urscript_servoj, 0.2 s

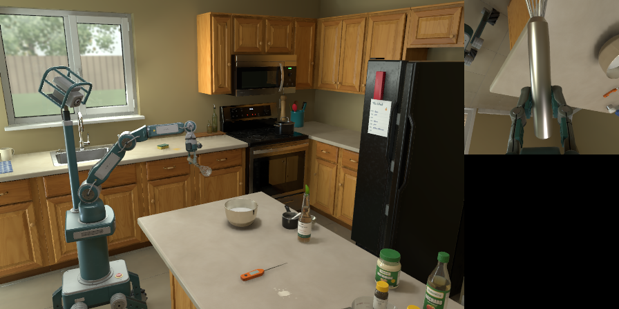R joints 11 33 53 -22 93 -58, 581 -190 1169, -6 -36 -93, 71 -67 22, 20. Base. Camera 21 -2111 1762, 37 89 -27, 92 -39 0
servoj([0.1991, 0.5753, 0.9236, -0.3797, 1.6238, -1.0037])
rq_move(182)
set_base([0.000, 0.000, 0.0000])

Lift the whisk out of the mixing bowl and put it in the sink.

servoj([0.1917, 0.5726, 0.9265, -0.3820, 1.6249, -0.9977])
rq_move(255)
set_base([0.004, 0.022, 0.0101])
